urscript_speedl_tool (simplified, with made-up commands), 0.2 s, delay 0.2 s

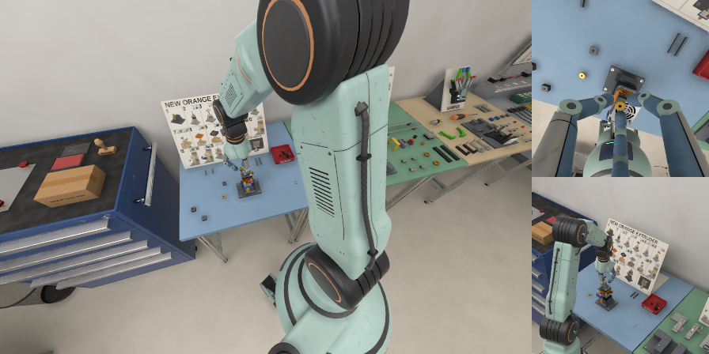R -96 538 424, 0 100 0, 99 0 13, 23, tips 0 -19 146, 17 10 146, -17 10 146. Base. Camera 678, 0 82 58, 100 0 0

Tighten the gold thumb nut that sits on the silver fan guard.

speedl(in_tool([0.000, 0.000, 0.002, -0.02, 0.03, -2.07]), a=5)
rq_move(214)
set_thumb([0.000, 0.000, 0.000])
set_index([0.000, 0.000, 0.000])
set_middle([0.000, 0.000, 0.000])
set_base([0.000, 0.000, 0.00])
